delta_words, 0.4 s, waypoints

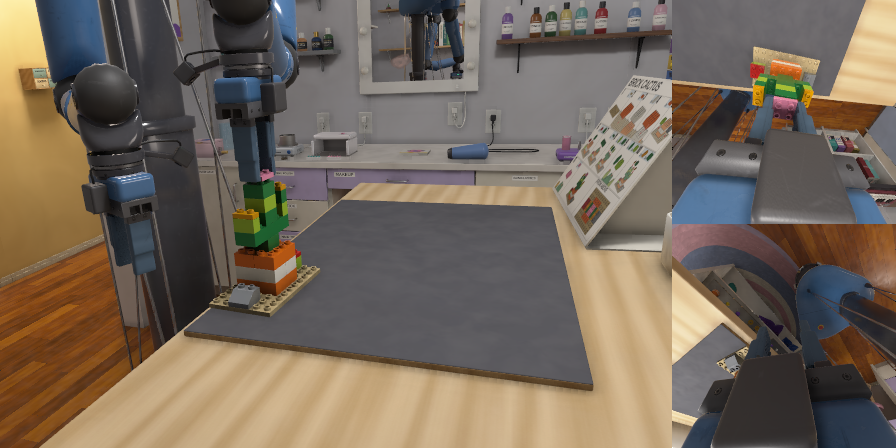R -291 246 675, 0 100 0, -72 0 70, 43. L -114 133 704, 0 100 0, -38 0 -92, 31. Base. Camera 321, -1 29 96, 100 5 0

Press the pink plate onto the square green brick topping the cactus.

L down 3 away 1 tipaway 0 close 31 B500500500
